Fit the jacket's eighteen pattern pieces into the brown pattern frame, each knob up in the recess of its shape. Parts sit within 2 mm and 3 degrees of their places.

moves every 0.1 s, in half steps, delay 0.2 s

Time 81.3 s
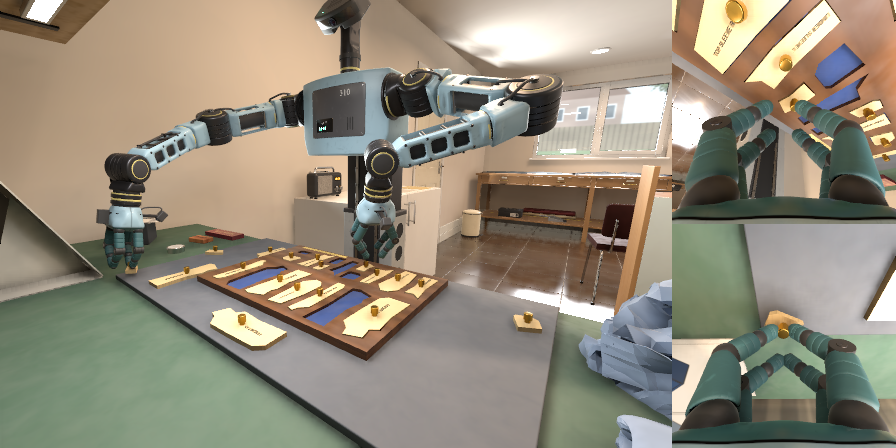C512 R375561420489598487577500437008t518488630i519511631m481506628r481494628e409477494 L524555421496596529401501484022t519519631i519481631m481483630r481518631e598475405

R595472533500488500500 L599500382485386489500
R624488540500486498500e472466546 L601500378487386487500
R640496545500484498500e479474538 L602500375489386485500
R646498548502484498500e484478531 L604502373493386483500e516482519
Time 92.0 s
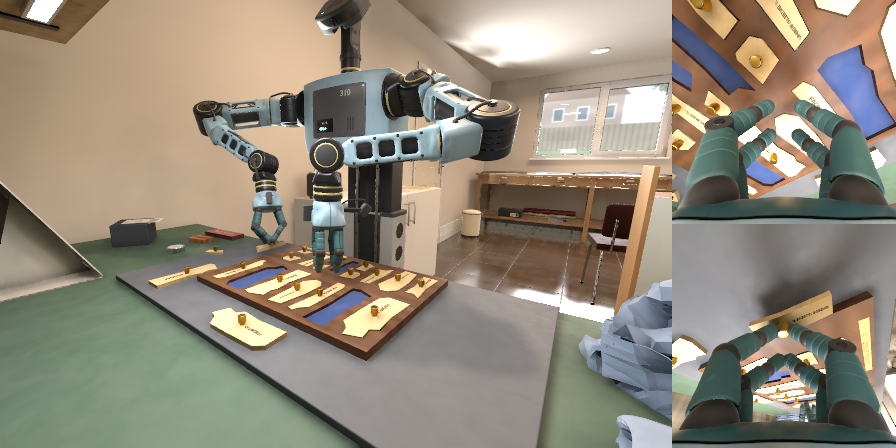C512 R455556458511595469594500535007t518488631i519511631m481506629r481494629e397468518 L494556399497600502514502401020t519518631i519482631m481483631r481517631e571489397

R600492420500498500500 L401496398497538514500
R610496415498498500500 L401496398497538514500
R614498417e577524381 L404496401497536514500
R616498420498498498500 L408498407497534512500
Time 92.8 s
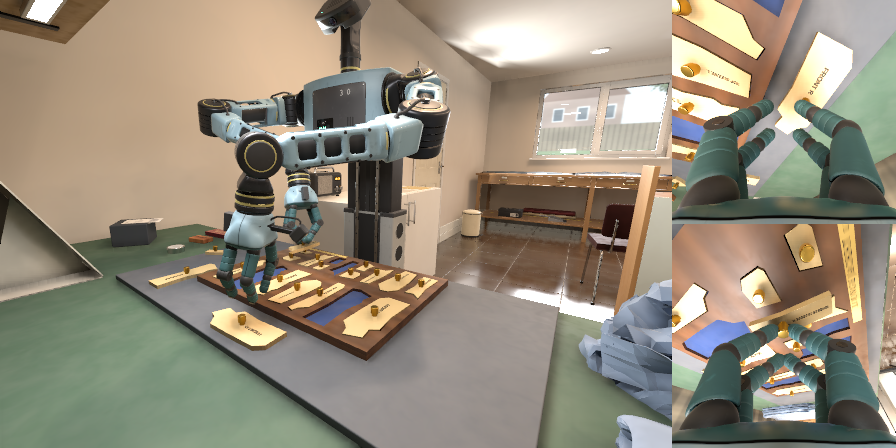C512 R484552435511595470593500537007t518488631i519511631m481505629r481494629e414472485 L462556368486599506473502404021t519518631i519482631m481482631r481518631e538488398

R596504448
R571514464
R541530481 L500500502
R517540493
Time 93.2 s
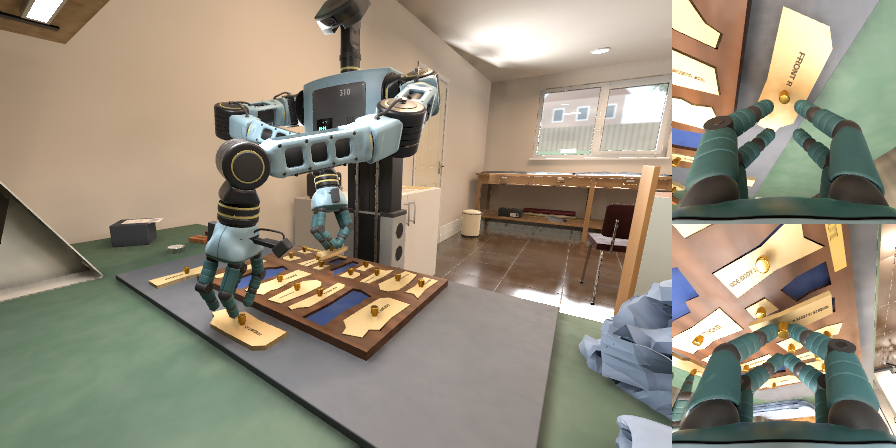C512 R502552424512595471592500538007t518488631i519511631m481505629r481494629e430476474 L458559363484598506468501405021t519518631i519482631m481482631r481518631e530488400

R504534498 L498498504500500500500
R500520502 L500498504
hold
hold
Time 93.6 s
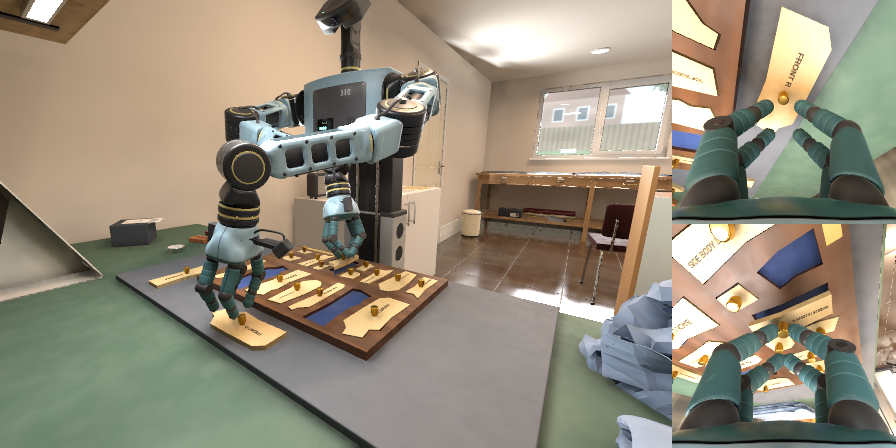C512 R507557421512595470592500538007t518488631i519511631m481505629r481494629e436480472 L458559363484599506468500405021t519518631i519482631m481482631r481518631e530488400

hold
hold
hold
hold
R498498502
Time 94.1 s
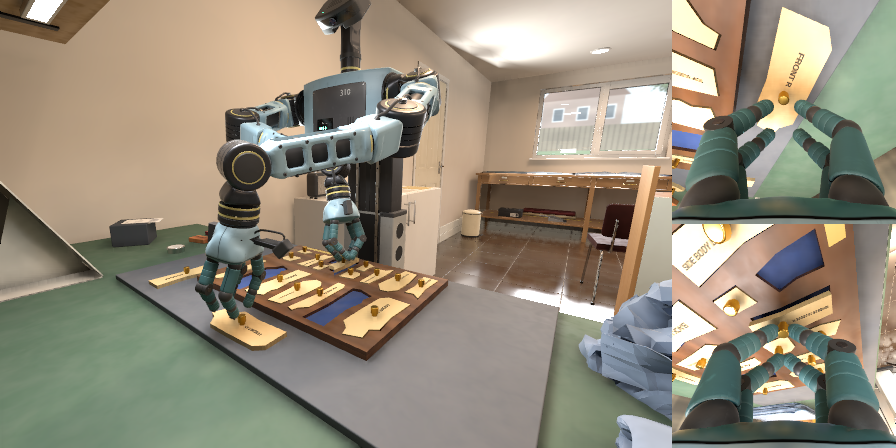C512 R507558421512594470592500538007t518488631i519511631m481505629r481494629e436481472 L458559363484598506468500405021t519518631i519482631m481482631r481518631e530488400

L500496506
hold
hold
L500498504
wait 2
R500502506500498500500 L500512502
R502504506 L500526502
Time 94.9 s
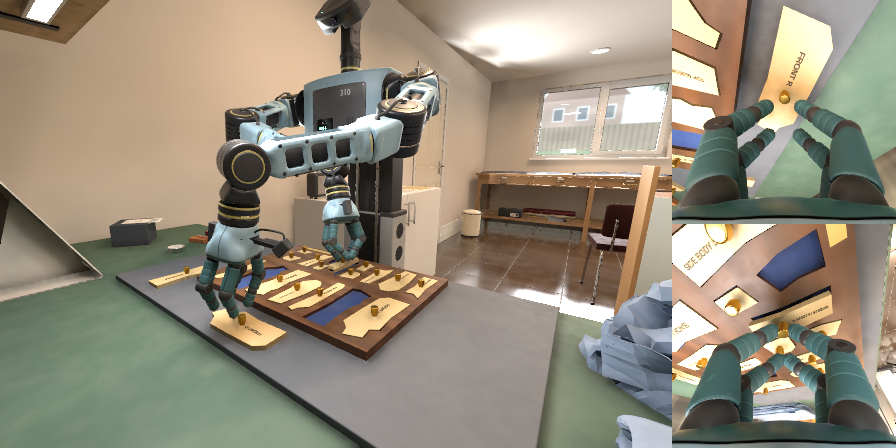C512 R507558421512594470592500538007t518488631i519511631m481505629r481494629e436481472 L458559364484598506468500405021t519518631i519482631m481482631r481518631e531488400

R502510506 L500528502
R500512504 L500522502
R500512504
R500510504 L502504504
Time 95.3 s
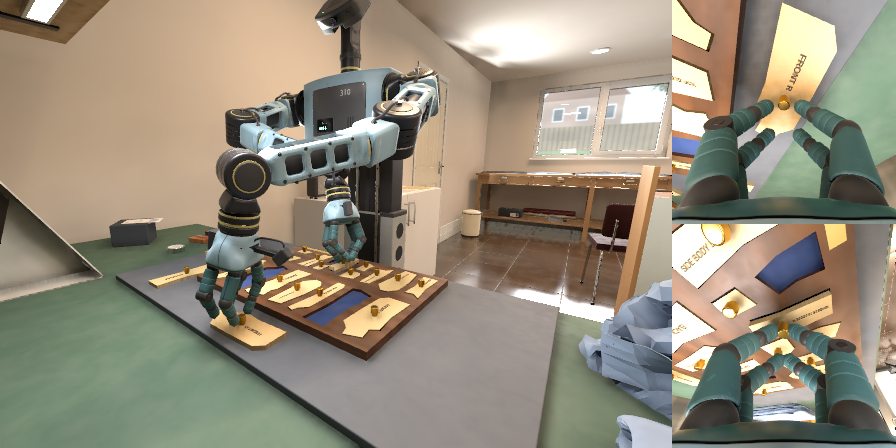C512 R507559422513594470592500539007t518488631i519511631m481505629r481494629e437481472 L458562363484598506468500405021t519518631i519482631m481482631r481518631e529489401

R500506504
hold
hold
Rt500508497i500488495m500492496r500509496 Lt500495500i500505500m500505500r500495500
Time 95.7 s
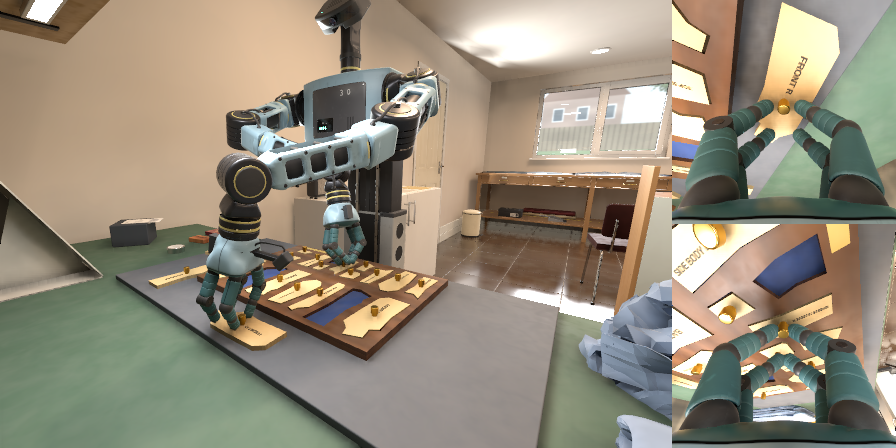C512 R507561422513594470592500539007t518488631i519511631m481505629r481494629e437482472 L458564363484598506468500405021t519518631i519482631m481482631r481518631e528489402

R498498502t500503499i500496499m500497499r500503499
R498496502t500499500i500501500m500501500r500499500 Lt500494500i500505500m500505500r500495500
R500492502t500497500i500503500m500503500r500497500e500490496 Lt500495500i500505500m500505500r500495500
R500478502t500495500i500505500m500505500r500495500 Lt500497498i500505498m500505498r500495498
R496462504500502500500t500494500i500506500m500509501r500491501 L500496504t500493497i500511496m500510496r500490496
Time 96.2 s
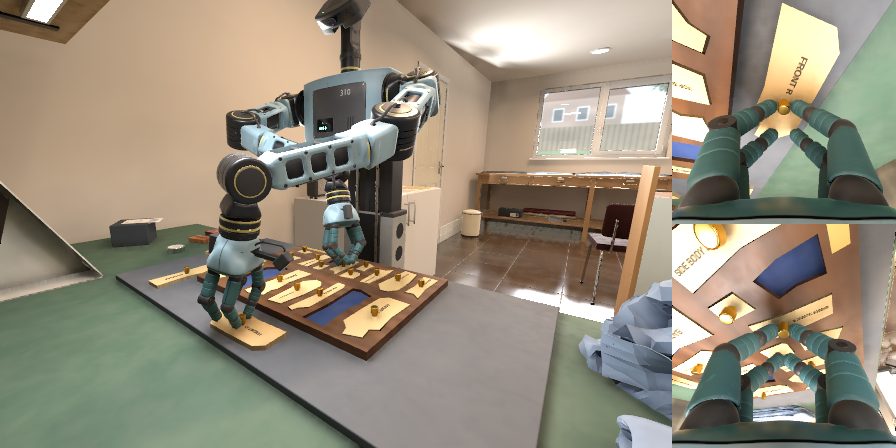C512 R507561422513595470592500539009t518487631i519512631m481506630r481493630e437482472 L458564363484598506468500405012t519514631i519486631m481486631r481514631e528489402

R481462510502506502500t500496500i500504500m500509501 L500492504t500490495i500516492m500514493r500486493
R455472520504514502500t500499500m500507501r500493501 L500484504
R419486535508526503500m500504501 L500464504t500490496i500516493m500510495
R381494548510538503500 L500446506500502500500r500491496
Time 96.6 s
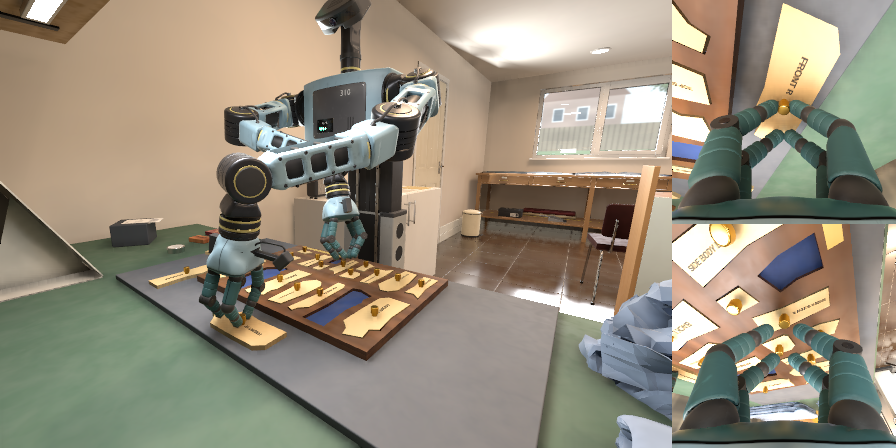C512 R507556422512595470592500538021t518481631i519518631m481514630r481486630e435479472 L458563363484598506468500405008t519512631i519488631m481494629r481507628e529489402

R358498558514546503500 L499438518500512500500
R347500562514550503500m500501500e403478572 L501442538500528500500t500490496
R345500565516550503500 L499460568500552500500
R343502567516550503500 L500478594500574500500
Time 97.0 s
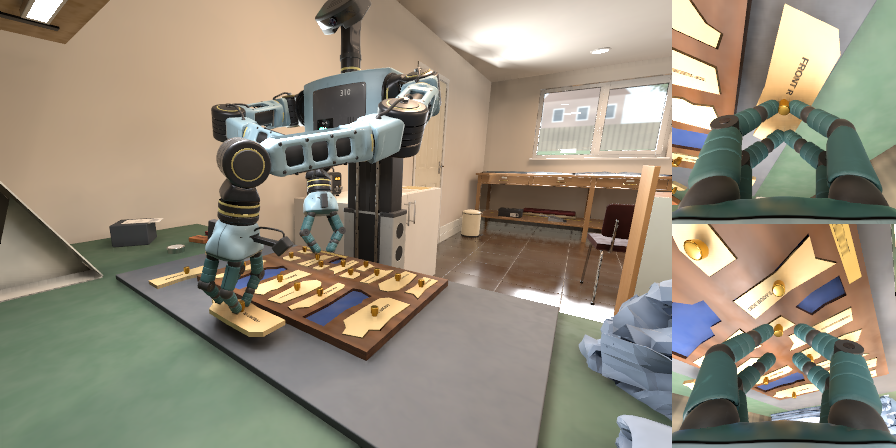C512 R491555428506596473598500521020t518482631i519518631m481518631r481482631e424477478 L458557364484598506466500406008t519512630i519488631m481494628r481506628e532487400

R343502567516550501500 L499492612500590500500
R343502567518552499500 L500496620502598500500
R343502567518552499500 L502498622502600498500
R341502569518552497500e447476609 L504498622502600498500
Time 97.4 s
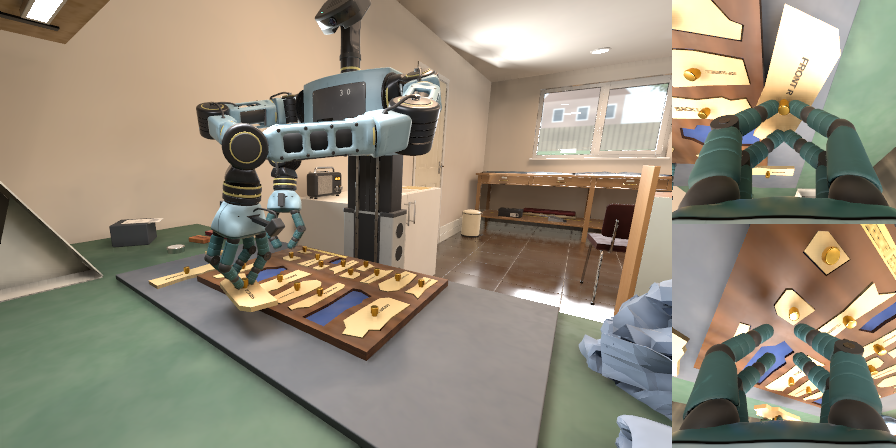C512 R465555438499598480600500494020t518482631i519518631m481518631r481482631e409473492 L458552376486599510436499423008t519512630i519488631m481494628r481506628e536487398

R341502569516550497500e455478612 L504500620502600498500
R341502569516550495500e465478609 L505500616502600500500
R345504569514550495500e474482604 L505500612502598500500
R353504566514548495500 L504500606502592500500
